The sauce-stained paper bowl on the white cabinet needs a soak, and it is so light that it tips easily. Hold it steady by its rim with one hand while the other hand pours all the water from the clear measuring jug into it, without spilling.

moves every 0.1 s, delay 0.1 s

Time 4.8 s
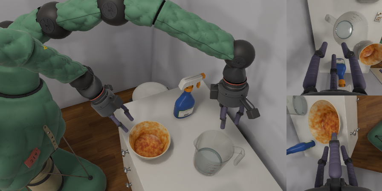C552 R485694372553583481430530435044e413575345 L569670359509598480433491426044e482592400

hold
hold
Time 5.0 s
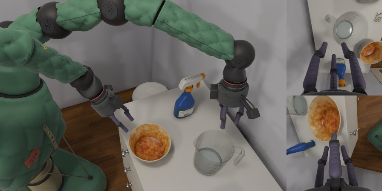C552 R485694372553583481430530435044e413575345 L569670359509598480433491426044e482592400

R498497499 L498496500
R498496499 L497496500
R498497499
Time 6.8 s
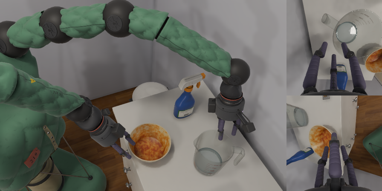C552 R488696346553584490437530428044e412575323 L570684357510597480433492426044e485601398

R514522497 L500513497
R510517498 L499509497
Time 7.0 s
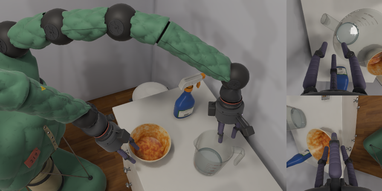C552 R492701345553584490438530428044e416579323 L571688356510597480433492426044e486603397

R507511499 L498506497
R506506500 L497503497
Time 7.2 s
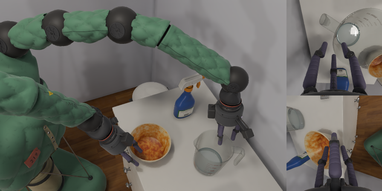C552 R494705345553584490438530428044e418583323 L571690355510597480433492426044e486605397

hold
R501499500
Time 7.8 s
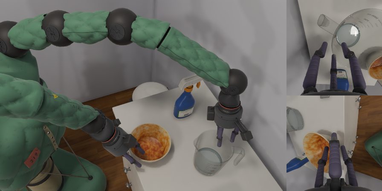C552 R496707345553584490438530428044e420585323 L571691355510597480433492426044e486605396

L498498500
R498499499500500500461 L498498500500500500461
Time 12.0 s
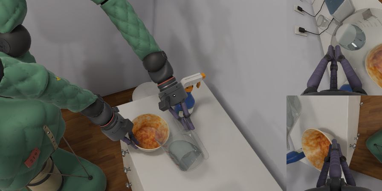C552 R494707358554583487438529427007e420586334 L539676357547557432412534468007e453579423

hold
L498498500
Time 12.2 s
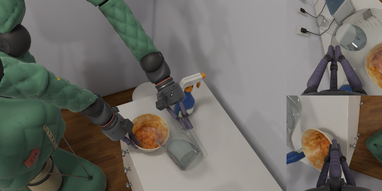C552 R494707358554583487438529427007e420586334 L538676358548554432413536467007e452580424

L498498499
hold
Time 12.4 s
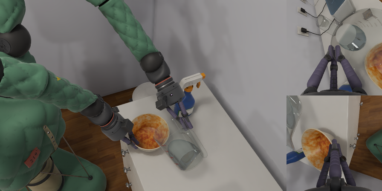C552 R494707358554583487438529427007e420585334 L538676358548554431413536467007e452581424

hold
hold
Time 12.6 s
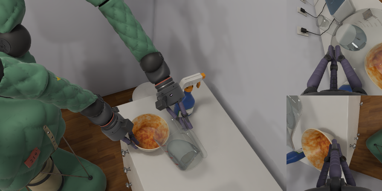C552 R494707358554583487438529427007e420585334 L538676358548554431413536467007e452581424

L497496500498500498500
L496495502496500496500
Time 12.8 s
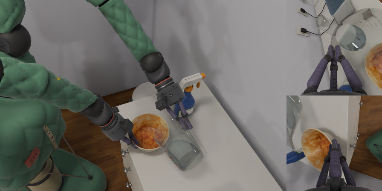C552 R494707358554583487438529427007e420585334 L538676358548554431413536467007e452581424

R499500499 L494494504494500494500
L492494506492501492500
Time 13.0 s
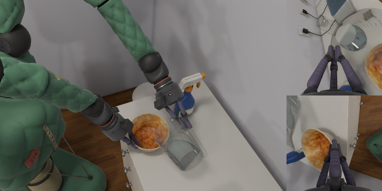C552 R494707358554583487438529427007e420585334 L538676359550551430414538466007e451581424

L491494506491501491500
L491494506492500491500
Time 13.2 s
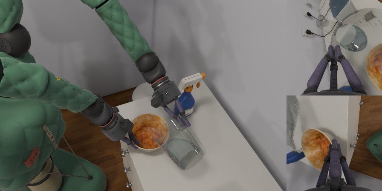C552 R494707358554583487438529427007e420586334 L536675360552545427416540464007e449583425

L493494505493500493500
L494495504494500494500
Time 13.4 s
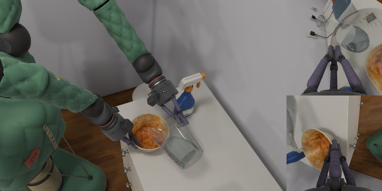C552 R494707358554583487438529427007e420586334 L535674361555537425418543462007e447586426

L495495504495500495500
L495496503495500495500
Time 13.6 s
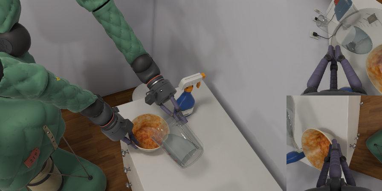C552 R494707358554583487438529427007e420586334 L534674362556534424420545461007e447586427

L495495503495500495500
L495495503495500495500
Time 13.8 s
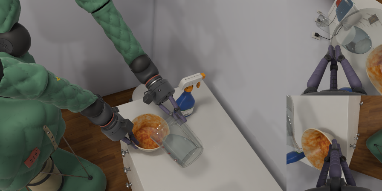C552 R494707358554583487438529427007e420586334 L534673362557530423421546460007e446587427

L495495502495500495500
L495495502495500495500
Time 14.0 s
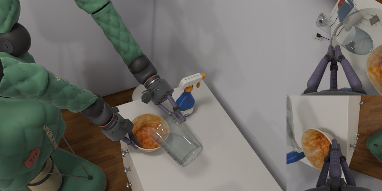C552 R494707358554583487438529427007e420586334 L533673363558526423422547458007e446588427

L495496503495500495500
L495495503495500495500
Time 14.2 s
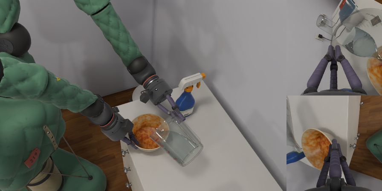C552 R494707358554583487438529427007e420586334 L532673363558522422424548457007e446589428

L495495503495500495500
L495496503495500495500
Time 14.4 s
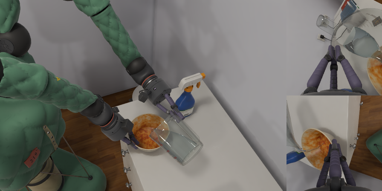C552 R494707358554583487438529427007e420586334 L532672364559518421425550456007e445590428

L495496503495500495500
L495496503495500495500
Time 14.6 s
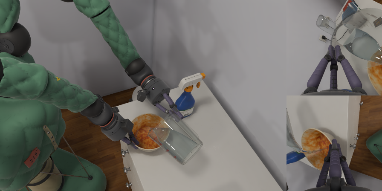C552 R494707358554583487438529427007e420586334 L531672365560513421427551454007e445592429

L494496503495500495500
L494497503495500495500
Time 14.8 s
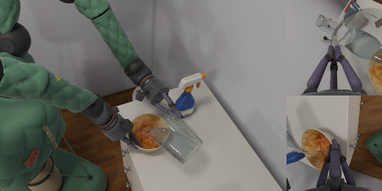C552 R494707358554583487438529427007e420586334 L530671365560510421429552453007e446593429

L494496503495500495500
L495496504495500495500
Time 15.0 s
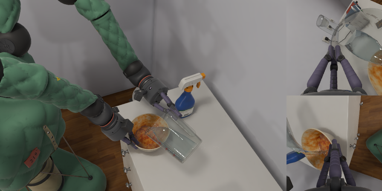C552 R494707358554583487438529427007e420586334 L529671366560506420430552451007e446594429

L495497504495500495500e508506504
L494497503495500495500e510506504
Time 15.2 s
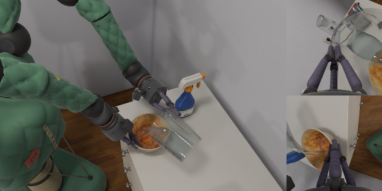C552 R494707358554583487438529427007e420586334 L528671367560501420432553449007e447596430

L493497503495500495500
L493496504494500494500
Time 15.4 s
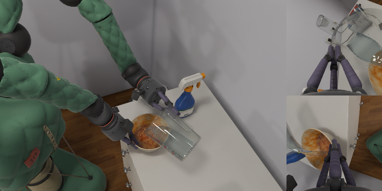C552 R494707358554583487438529427007e420586334 L528671368560497420434554448007e448597430

L493496505494500493500
L493496505493500493500
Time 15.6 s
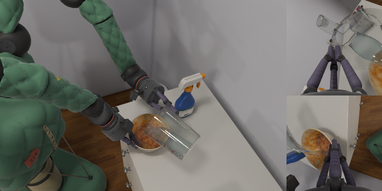C552 R494707358554583487438529427007e420586334 L527670369560493420435554446007e448598431

L492496505493500493500
L491497506493500493500
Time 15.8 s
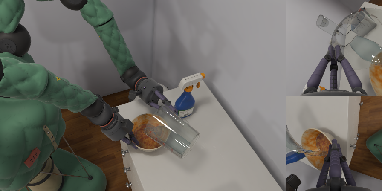C552 R494707358554583487438529427007e420586334 L526670370560487421438555444007e449600431

L492497505494500493500
L494497504495500495500
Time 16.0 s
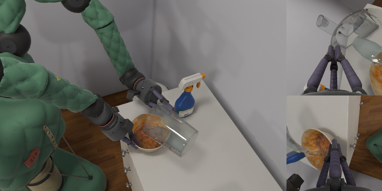C552 R494707358554583487438529427007e420586334 L524670371559481422440555442007e449603431

L496498502497500497500e506506502
hold
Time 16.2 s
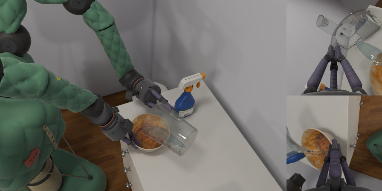C552 R494707358554583487438529427007e420586334 L523670371558478422442555440007e450605432

hold
hold
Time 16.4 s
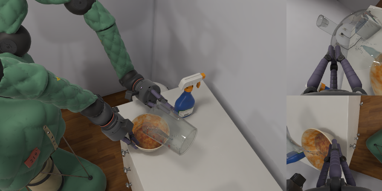C552 R494707358554583487438529427007e420586334 L523670372558477422442555440007e451605432

hold
L501498497501500502500
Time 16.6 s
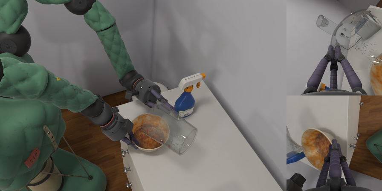C552 R494707358554583487438529427007e420586334 L523670372558477422442555440007e451605432

L503498495504500504500
L507499492507500508500
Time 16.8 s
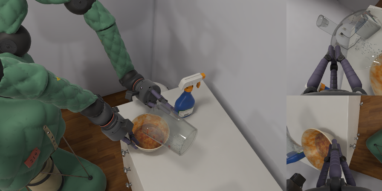C552 R494707358554583487438529427007e420586334 L524670371559479422441555441007e451605432

L511500489511500512500
L513500487513500514500
